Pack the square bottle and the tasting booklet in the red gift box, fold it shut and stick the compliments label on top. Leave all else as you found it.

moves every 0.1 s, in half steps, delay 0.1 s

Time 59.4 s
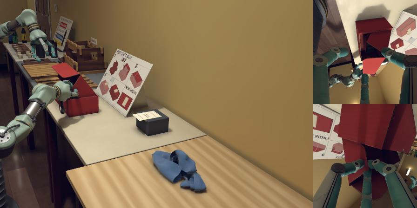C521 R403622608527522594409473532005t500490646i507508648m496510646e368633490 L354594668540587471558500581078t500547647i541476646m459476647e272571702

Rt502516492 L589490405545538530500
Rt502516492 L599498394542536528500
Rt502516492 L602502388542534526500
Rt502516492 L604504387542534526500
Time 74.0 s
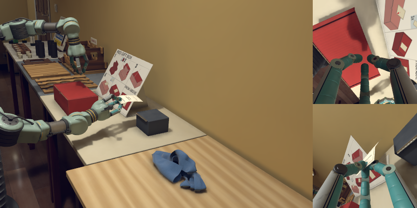C521 R458622584564481575512598515000t500494645i504505644m494505643e374622487 L403611653516598508575483564012t500514647i513493647m488493646e323560658

R414482558498500502500
R421484555495500505500
R415484562492500510500
R406488570488500513500
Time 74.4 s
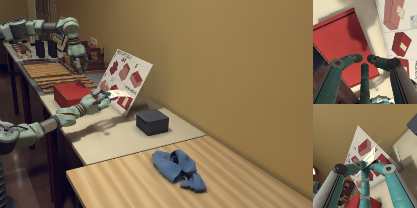C521 R446620592564483575510598515000t500494645i504505644m494505643e372626488 L403611653516598508575483563012t500514647i513493647m488493646e324560658

R395490578485500517500
R384494584484500520500
R377494590482500522500
R370494594482500522500
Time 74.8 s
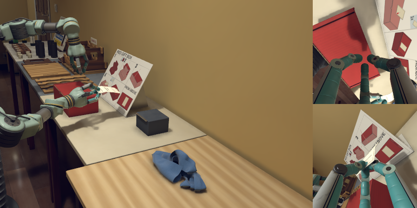C521 R430619605566494575501600508000t500494645i504505644m494505643e377620491 L403611653516598508575483564012t500514647i513493647m488493646e324560658

R370492595482500522500
R368492596482500520500
R368490596482500520500
R368490596482500520500e511518636
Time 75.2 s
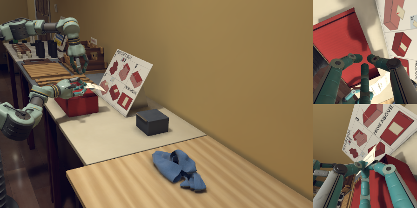C521 R410619619566508575490599499000t500495645i504505644m494505643e381621505 L403611653516598508575483564012t500514647i513493647m488493646e324560658

R369488598482500520500
R369488598482500520500
R388488582485500517500
R423490554
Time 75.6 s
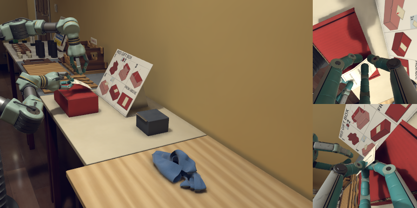C521 R391618633564521574480597490000t500495645i504505644m494505643e380625528 L403611653516598508575483564012t500514647i513493647m488493646e324559658

hold
hold
hold
hold
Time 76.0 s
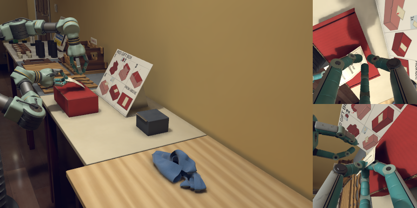C521 R386617636564524573477597488000t500495645i504505644m494505643e378626534 L403611653516598508575483564012t500514647i513493647m488493646e324560658

hold
hold
hold
R500498498 L494496499
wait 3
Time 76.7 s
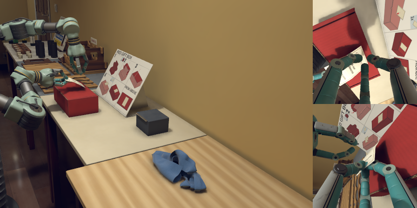C521 R387617636564524573477597488000t500495645i504505644m494505643e378626534 L403611653516598508575483564012t500514647i513493647m488493646e323559658

R498498500
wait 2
R498516500
R498536500 L497502496
R498554498 L507526484
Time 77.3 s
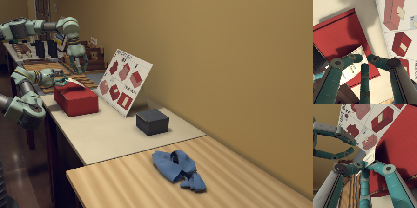C521 R387619636564524573477597488000t500495645i504505644m494505643e378627534 L403610653516598508575483564012t500514647i513493647m488493646e323559658

R498556498 L514552471
R496544499 L521574461
L521578461
L514572471
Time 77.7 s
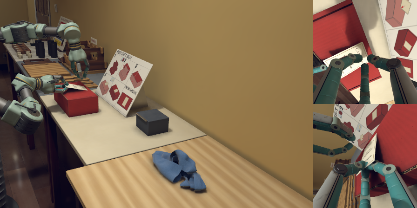C521 R387627636564524573477597488000t500495645i504505644m494505643e376630531 L406620649516598508575483564012t500514647i513493647m488493646e326565655

L507560482
L501550494
L498544498
L496532501
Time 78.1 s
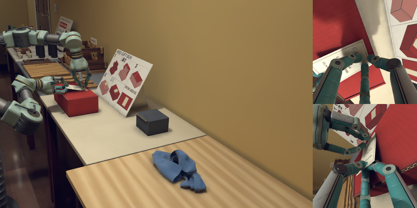C521 R387627636564524573477597488000t500495645i504505644m494505643e376630531 L407628647516598508575483564012t500514647i513493647m488493646e328571654

hold
hold
hold
hold
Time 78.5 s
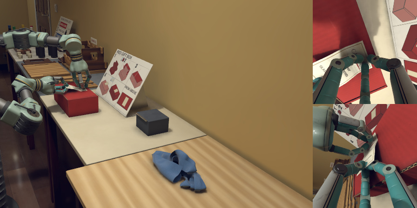C521 R387627636564524573477597488000t500495645i504505644m494505643e376630531 L407630647516598508575483564011t500514647i511494646m488494646e328572654

Rt500515491i482488487m517490488 Li502498502
Rt500501500i499500500m501500500 Li502497502
Rt500499500i501501500m499501500 Li503497502m499498501
Rt500498500i502501500m498501500
